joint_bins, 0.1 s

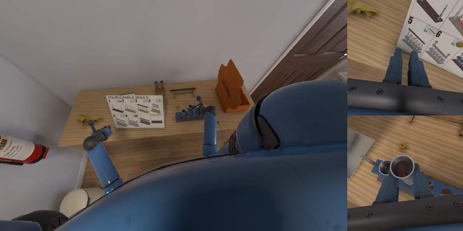R joints 31 -5 101 34 -65 128, 508 -339 964, 68 19 -71, 27 -96 0, 27. L joints 13 -5 109 14 -61 160, 550 276 1013, 70 -6 -71, -8 -100 0, 16. Torso joints 830. Base. Camera 92 -24 1739, 46 -18 -87, -37 -93 0

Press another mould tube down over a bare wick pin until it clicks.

128 128 128 128 128 128 0 128 128 128 128 128 128 42 128 128 128 128
